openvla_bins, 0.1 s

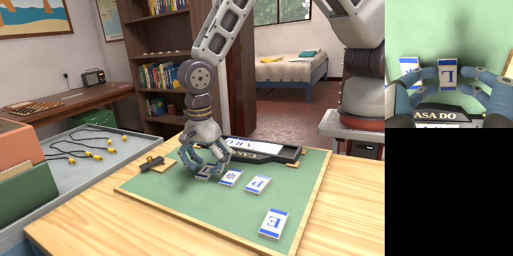R 38 111 660, 12 92 36, -85 -9 52, 41, tips 18 -29 131, 18 28 130, -18 28 130, -18 -29 131. Base. Camera 369, -12 -93 -36

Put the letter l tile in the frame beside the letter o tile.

128 131 129 128 128 128 79 128 130 128 128 127 129 128 127 129 128 129 128 128 128 128
